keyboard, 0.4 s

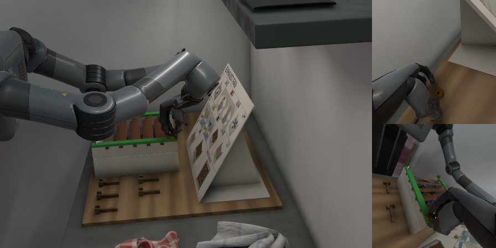R -73 601 1510, -8 99 11, -68 -13 72, 10, tips 17 34 122, 25 61 124, 6 61 124, -13 40 63. L 96 707 1839, 0 100 0, -96 0 29, 22, tips 17 -19 108, 26 -73 109, 6 -44 75, -13 -40 67. Base. Camera 741, -2 36 93, 100 5 0

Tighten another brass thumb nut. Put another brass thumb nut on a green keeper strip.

R> e11 x3 thumb 0 -1 0 ring 0 1 0
